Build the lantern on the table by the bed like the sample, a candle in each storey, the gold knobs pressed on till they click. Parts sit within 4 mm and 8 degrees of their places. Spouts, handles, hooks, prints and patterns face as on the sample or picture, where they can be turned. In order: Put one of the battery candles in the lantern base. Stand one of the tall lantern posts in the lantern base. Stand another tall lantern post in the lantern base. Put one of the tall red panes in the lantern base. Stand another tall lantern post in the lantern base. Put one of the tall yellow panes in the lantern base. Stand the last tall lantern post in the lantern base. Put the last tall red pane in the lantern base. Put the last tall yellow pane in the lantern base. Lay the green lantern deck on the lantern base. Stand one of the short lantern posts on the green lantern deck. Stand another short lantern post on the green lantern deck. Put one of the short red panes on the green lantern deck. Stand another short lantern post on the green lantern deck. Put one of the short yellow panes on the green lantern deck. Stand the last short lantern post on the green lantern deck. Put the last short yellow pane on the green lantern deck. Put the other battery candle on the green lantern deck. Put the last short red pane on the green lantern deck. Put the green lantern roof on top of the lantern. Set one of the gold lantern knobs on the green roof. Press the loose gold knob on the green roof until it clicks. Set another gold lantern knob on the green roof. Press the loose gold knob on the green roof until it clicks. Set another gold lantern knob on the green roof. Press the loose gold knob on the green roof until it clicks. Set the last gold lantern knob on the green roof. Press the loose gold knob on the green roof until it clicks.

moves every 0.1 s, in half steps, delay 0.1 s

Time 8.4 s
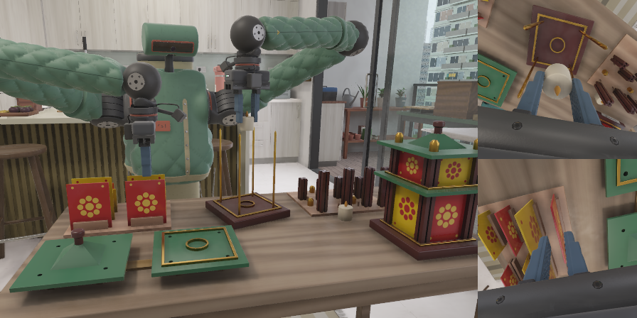C513 R447554450500600500520500402020e323483467 L508529474500600500587500549034e599463561

L499598502e505534472
L500600502e505538470
L499600502500500500500e502540467
L499600502e502542467
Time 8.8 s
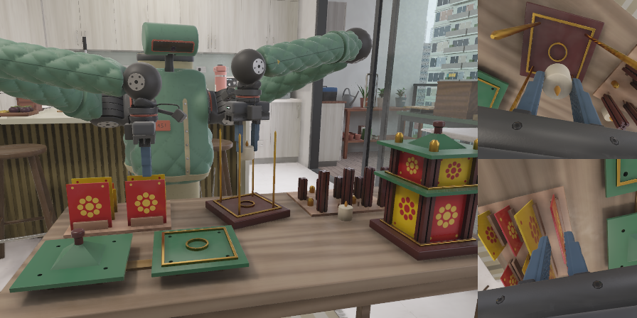C513 R447554450500600500520500402020e323482467 L508550474499600501587500549034e600470556

L499600502e499542465
L500596502500500500500e500540467
L500578502e496534470
L499562502e495528474
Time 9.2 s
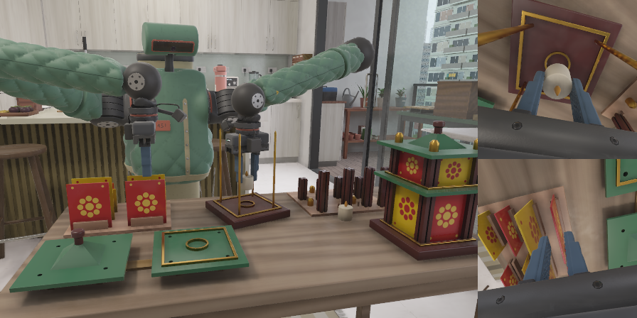C513 R447554450500600500520500402020e323482467 L508569474499600501587500549034e601478551

L498540500e495520481
L499526502e497514486
L499520502e497510488
L499516502
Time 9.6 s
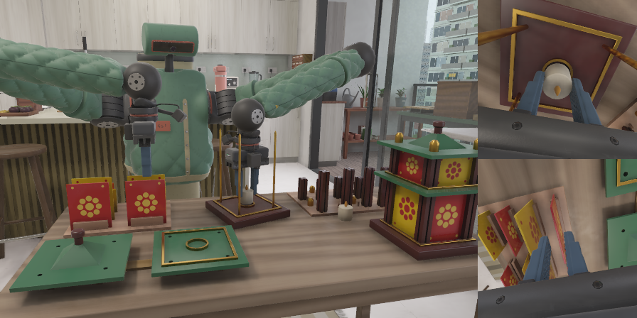C513 R447554450500600500521500402020e323482467 L508576474499600501587500549034e601481549

L500510500
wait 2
L499500502
L499500502500500500516
hold
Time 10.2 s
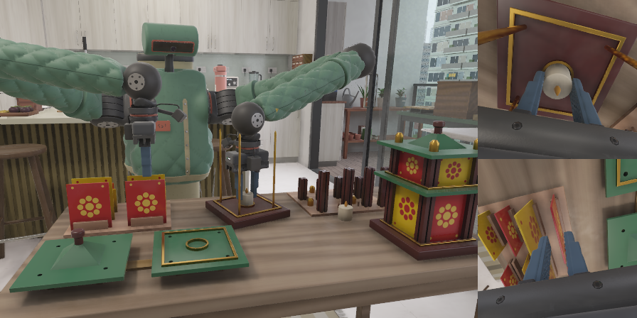C513 R447554450500600500520500402020e323482467 L508577474499600501587500549034e601481548

hold
hold
L499498502
L499482502
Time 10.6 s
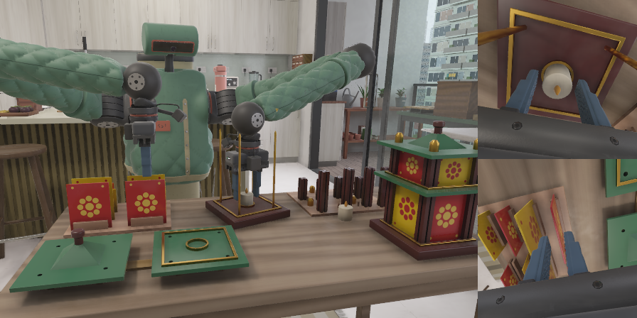C513 R447554450500600500520500402020e323482467 L508577474499600501587500549050e601481548

L499460502
L498442500
L500432502e495472512
L500412502e494464518
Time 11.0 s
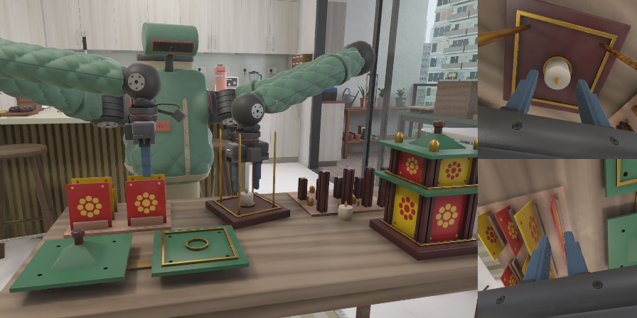C513 R447554450500600500520500402020e323482467 L508568474499600501587500549050e601477552

L502396501502500500500e493460520
L508388500502502501500e496464524
L515388500505502503500e498468525
L527394501507502502500e503476526
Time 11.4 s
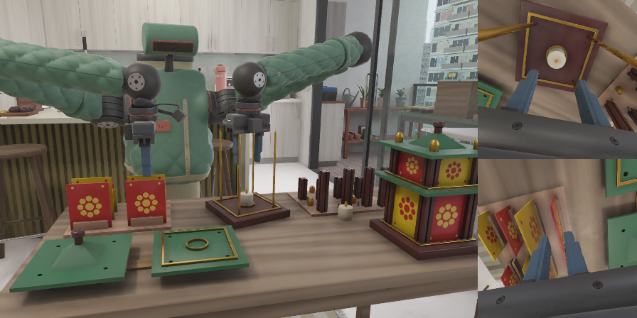C513 R447554450500600500520500402020e323482467 L509546474498600502588500548050e601469559

L537398501509502504500e505484526
L554412501512504507500e508494525
L573424502517504508500e512504524
L591444501521506509500e517516518
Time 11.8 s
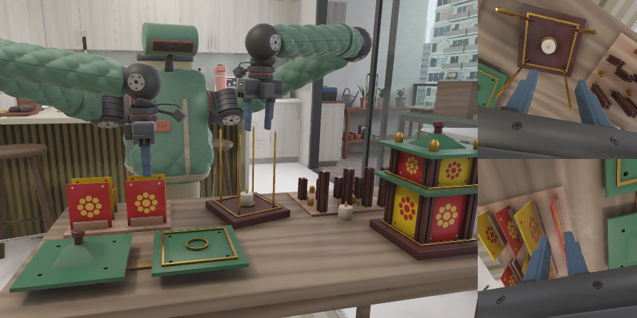C513 R447554450500600500521500402020e323482467 L518526474494599510589501546050e604467566

L599468501523506511500e518524512
L605494500526506512500e518532506
L604516502525506510500e516536498
L593540501523508509500e514540490
